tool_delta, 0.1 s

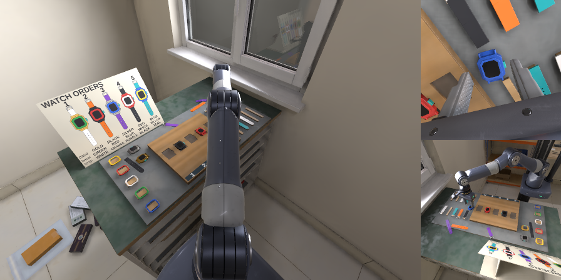R 48 608 777, -1 100 0, 85 1 53, 52. Base. Head -43 46. Camera 1530, 0 72 69, 100 0 0

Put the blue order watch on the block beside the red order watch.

R499501512500500501500
